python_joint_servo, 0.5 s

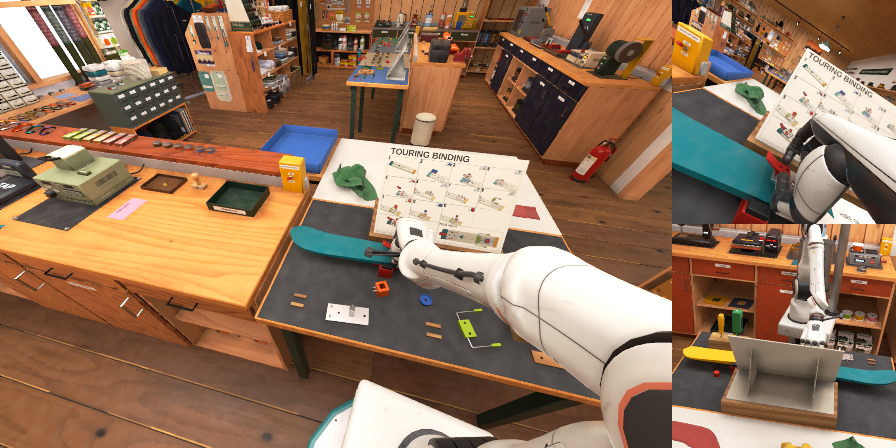R joints -22 -3 141 -148 18 154, 558 187 88, 28 14 -95, 95 7 30, 6, tips 24 47 153, 25 86 158, 9 64 89, -14 61 80, -31 60 72. Torso joints 472. Base. Camera 16 186 700, 66 25 -70, 36 -93 0
arm.servo_j([-0.383, -0.049, 2.465, -2.578, 0.311, 2.690])
arm.gripper.move(0.006)
arm.move_thumb(0.024, 0.047, 0.153)
arm.move_index(0.025, 0.086, 0.158)
arm.move_middle(0.009, 0.064, 0.089)
arm.move_ring(-0.014, 0.061, 0.080)
arm.move_little(-0.031, 0.060, 0.072)
torso.move(0.472)
base.move(0.000, 0.000, 0.000)

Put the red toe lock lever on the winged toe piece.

arm.servo_j([-0.385, -0.054, 2.464, -2.544, 0.302, 2.661])
arm.gripper.move(0.000)
arm.move_thumb(0.024, 0.053, 0.151)
arm.move_index(0.026, 0.077, 0.154)
arm.move_middle(0.009, 0.064, 0.090)
arm.move_ring(-0.014, 0.062, 0.079)
arm.move_little(-0.031, 0.060, 0.073)
